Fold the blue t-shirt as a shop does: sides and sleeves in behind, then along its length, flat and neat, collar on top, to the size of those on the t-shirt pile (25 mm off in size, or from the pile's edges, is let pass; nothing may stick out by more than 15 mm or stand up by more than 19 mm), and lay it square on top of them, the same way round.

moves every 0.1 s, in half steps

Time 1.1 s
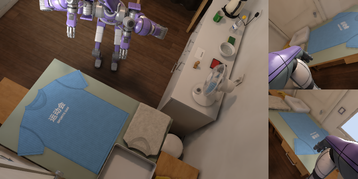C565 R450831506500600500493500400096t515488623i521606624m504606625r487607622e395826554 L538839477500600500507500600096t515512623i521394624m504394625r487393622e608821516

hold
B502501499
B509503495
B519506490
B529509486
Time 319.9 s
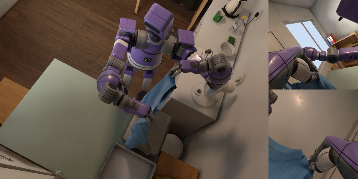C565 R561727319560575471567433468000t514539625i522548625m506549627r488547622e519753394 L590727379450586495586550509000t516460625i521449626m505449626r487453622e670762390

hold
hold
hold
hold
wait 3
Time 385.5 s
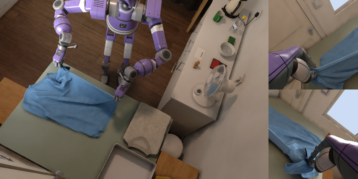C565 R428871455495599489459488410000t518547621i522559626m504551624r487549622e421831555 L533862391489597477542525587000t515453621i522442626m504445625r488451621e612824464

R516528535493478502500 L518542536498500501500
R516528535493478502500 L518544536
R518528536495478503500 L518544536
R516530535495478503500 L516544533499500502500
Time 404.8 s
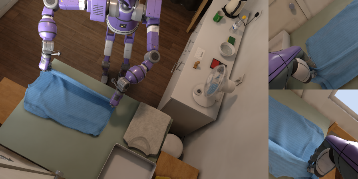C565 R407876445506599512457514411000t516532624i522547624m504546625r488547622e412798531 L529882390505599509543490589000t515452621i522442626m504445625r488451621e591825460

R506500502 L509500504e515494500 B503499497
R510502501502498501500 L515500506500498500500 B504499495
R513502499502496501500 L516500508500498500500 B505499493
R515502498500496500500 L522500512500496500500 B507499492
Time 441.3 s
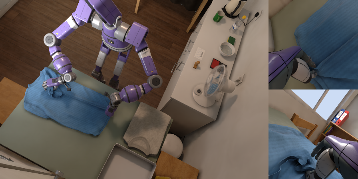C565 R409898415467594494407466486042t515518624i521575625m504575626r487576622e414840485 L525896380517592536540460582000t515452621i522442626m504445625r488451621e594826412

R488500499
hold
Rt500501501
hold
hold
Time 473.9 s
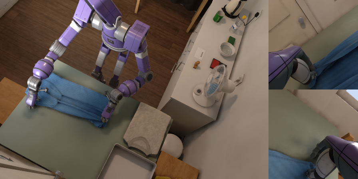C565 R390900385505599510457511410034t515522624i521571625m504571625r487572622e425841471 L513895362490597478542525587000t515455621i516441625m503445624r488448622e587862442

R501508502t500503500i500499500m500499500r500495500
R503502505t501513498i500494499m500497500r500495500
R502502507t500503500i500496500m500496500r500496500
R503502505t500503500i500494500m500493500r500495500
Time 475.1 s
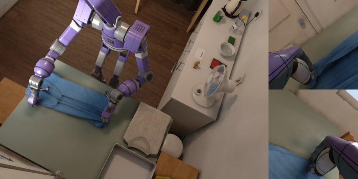C565 R391901388504599510457511410007t516534625i521556626m504557625r487553622e424844475 L513895362490597477542525587000t515455621i516441625m503445624r488448622e587862442

Rt499505500i500494500m500495500r500494500
Rt500506500i500494500m500495500
Ri500494499m500495500
Rt500506500i500494499m500495500
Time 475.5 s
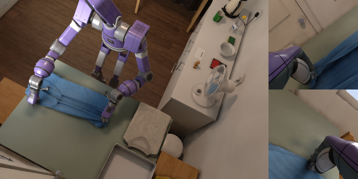C565 R391901388504599510457511410000t515537625i521551626m504552626r487547622e424844475 L513895362490597477542525587000t515455621i516441625m503445624r488448622e587862442

Rt500507499m500495499
Rt502518494i498489496m500495497
Rt504530486i497482492m501492495
R500496500498500501500t505539479i497477488m501489493
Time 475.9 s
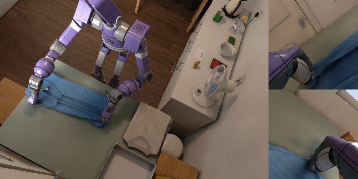C565 R391901388504599510457511410000t514539625i521550626m504550626r487547622e424844475 L513895362490597478542525587000t515455621i516441625m503445624r488448622e587862442

R500486500
R501476502496500501500t506536481
R501470502496500501500t506535481
R503472505498500501500i497479489
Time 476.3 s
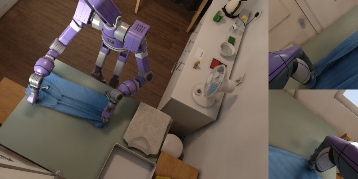C565 R391897388503600507457508410000t513542624i521549625m502550625r487547622e423845478 L513895362489597478542525587000t515455621i516441625m503445624r488448622e587862442

R501472504498500501500
R503474505498500501500
R503472503496500501500
R501472502
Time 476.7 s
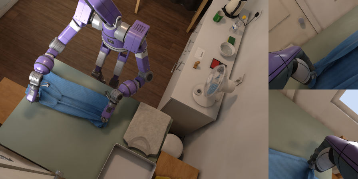C565 R392891389502600505457505410000t513542624i522548625m502550625r487547622e422846480 L513895362489597478542525587000t515455621i516441625m503445624r488448622e587862442

R501474504498500501500
R501478504498500501500
R501488502
hold
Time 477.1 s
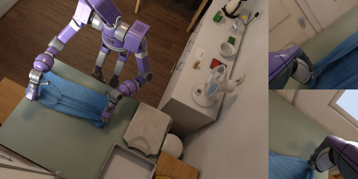C565 R392886390501600503457503410000t513542624i522548625m502550625r487547622e421846482 L513895362489597477542525587000t515455621i516441625m503445624r488448622e587862442

hold
hold
hold
R501478502 L499484498504500499500
R503454505498500501500 L497466495507500498500
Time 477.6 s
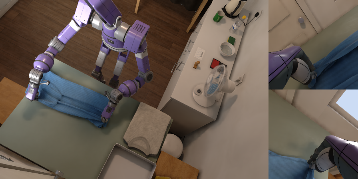C565 R392886390501600503457504410000t513542624i522548625m502550625r487547622e420846482 L513895362490597478542524588000t515455621i516441625m503445624r488448622e587862441

R505442505 L496456493509500496500
R507446506498500501500 L497460495510500494500
R505442505e484484504 L496456493510500494500
R505444505e483482504 L496458493507500496500
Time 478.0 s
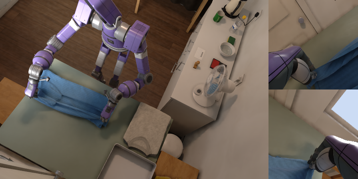C565 R393873391500600501457501410000t513542624i521548625m502550625r487547622e418844483 L513885361493599485542516589000t515455621i516441625m503445624r488448622e585859435

R504442507498500501500e485484500 L496458493507500496500
R507446506 L495460495509500496500
R504440507 L494454492509500496500
R506442508 L494452492509500496500
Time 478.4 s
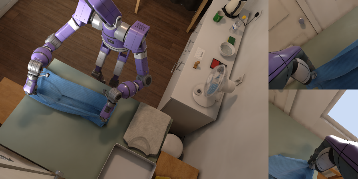C565 R394861392500600500457500410000t513542624i521548625m502550625r487547622e415840483 L512876360496599491543510590000t515455621i516441625m503445624r488448622e582855428

R506440510 L492448490509500496500
R508442510 L492450490509500496500
R508440510 L492450490507500496500
R508446508 L494454492507500496500
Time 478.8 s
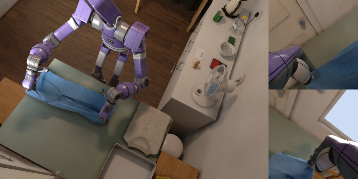C565 R396848395499600500457500410000t513542624i521548625m502550625r487547622e413836482 L510866358499600497543503590000t515455621i516441625m503445625r488448622e577850421

R505466505 L495470495505500497500
hold
R500498500
hold
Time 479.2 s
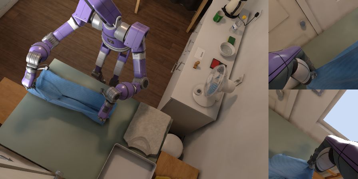C565 R396844395500600500457500410000t513542624i521548625m502550625r487547622e413835481 L510862358500600500543500590000t515455621i516441625m503445625r488448622e575848418

hold
hold
hold
hold
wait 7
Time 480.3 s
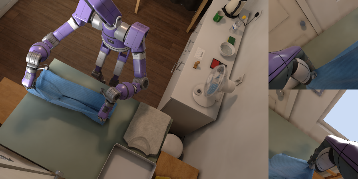C565 R396844395500600500457500410000t513542624i521548625m502550625r487547622e413834481 L510862358500600499543501590000t515455621i516441625m503445625r488448622e575848418

R490502499 L501506488
R482506497 L504512476
R476506498 L505516472
R478506498 L503516472
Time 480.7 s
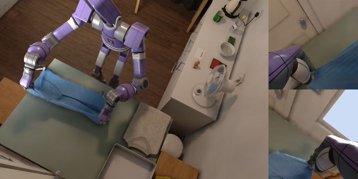C565 R393845395500600500457500410000t513542624i522548625m502550625r487547622e412834481 L510864353500600500543500590000t515455621i516441625m503445625r488448622e574848418

R485508496 L499520473
R492514492 L494526476
R494516490 L491530479
R496516491 L489530479
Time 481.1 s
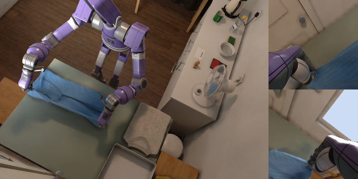C565 R391848393500600500457500410000t513542624i522548625m502550625r487547622e412834480 L509870348500600500543500590000t515455621i516441625m503445625r488448622e572848418

R496516491 L489528479
R496516491 L490528481
R500516500 L493528486498500501500
R506518510 L496528491
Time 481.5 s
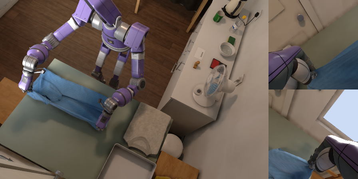C565 R390851392500600500457500410000t513542624i522548625m502550625r487547622e413835480 L507876344499600499543501590000t515455621i516441625m503445625r488448622e569849417

R507518514 L499526496495500503500
R507516514 L499524498
L501516498
L501506498498500499500
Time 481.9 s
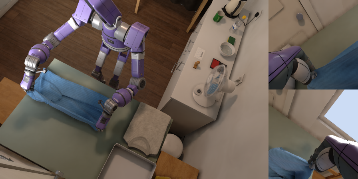C565 R392854395500600500457500410000t513542624i522548625m502550625r487547622e413838483 L507880344498600497543503590000t515455621i516441625m503445625r488448622e569850419

hold
hold
hold
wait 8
R507508514498500499500 L501504504498500501500
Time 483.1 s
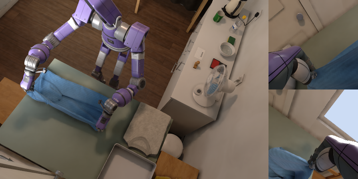C565 R391854395500600500457500410000t513542624i522548625m502550625r487547622e413838483 L507880344499600496543504590000t515455621i516441625m503445625r488448622e569851419

R514516526498500501500 L502508507e514504508
R518518534498500501500 L504512509495500503500
R519516532498500501500 L504510507
R517518531498500501500 L504512507495500503500
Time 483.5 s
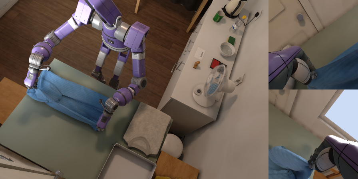C565 R395858401498600498457497410000t513542624i522548625m502550625r487547622e413842490 L508882345497600493543507590000t515455621i516441625m503445625r488448622e572852421

R517520531498500501500 L504510507
R518524534496500501500 L503512511495500503500
R522530537496500501500 L505514514495500503500
R523534539496500501500 L507516514495500503500
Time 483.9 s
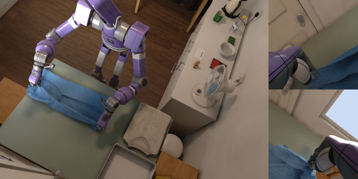C565 R399863409497600495457494410000t513542624i521548625m502550625r487547622e414847500 L508885348495599490543511590000t515455621i516441625m503445625r488448622e575854424

R523534539 L507516512493500502500
R523536539498500501500 L507516514493500502500
R520534536495500503500 L507514514495500503500
R520540534495500503500 L507516512495500503500
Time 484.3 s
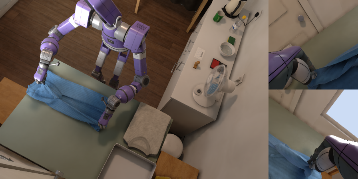C565 R403870416496600492457490410000t513542624i521548625m502550625r487547622e415852511 L510888350493599486542516589000t515455621i516441625m503445625r488448622e578857429

R517542529496500501500 L506512510
R517544529498500501500 L504512509496500501500
R515542529498500501500 L504512509495500503500
R518544527496500501500e515510547 L504512509495500503500
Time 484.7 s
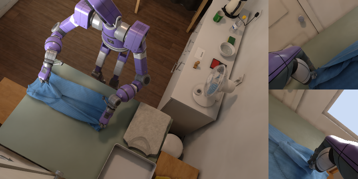C565 R407879422495599489457488410000t513542624i521548625m502550625r487547622e419856521 L511891352491598482542520589000t515455621i516441625m503445624r488448622e580859432

R518546527495500503500 L504512507496500501500
R514548524495500503500 L504512507496500501500
R513550522493500504500 L504514507495500503500
R511550520491500504500 L505514505
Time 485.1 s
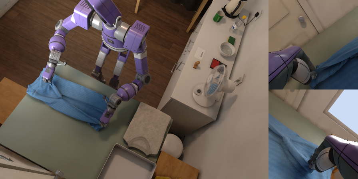C565 R410890427492598484458482411000t513542624i521548625m502550625r487547622e423858530 L511893353490597479542523588000t515455621i516441625m503445624r488448622e582860435

R511546520491500504500 L503514505498500501500
R507528512 L501510504498500501500
R503512505 L499504502
hold
hold
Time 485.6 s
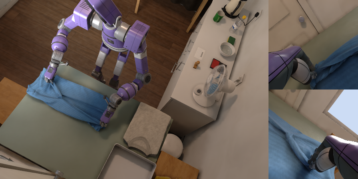C565 R411894429491598481458479412000t513542624i521548625m502550625r487547622e427860535 L512895354489597478542525587000t515455621i516441625m503445624r488448622e582861437

hold
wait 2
R501500502498500501500 L503492505496500501500
R501500504495500503500 L506484508493500502500
R500500506 L510482511491500504500
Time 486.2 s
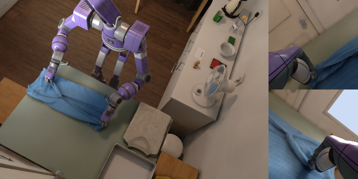C565 R411894430490597480458477412000t513542624i521548625m502550625r487547622e428860536 L512893355488596476542527587000t515455621i516441625m503445624r488448622e584861438

R498498506496500501500 L509482513491500504500
R498500506496500501500 L510492517493500504500
R500502506495500503500 L511500521493500504500
R500502506495500503500 L512508526491500504500
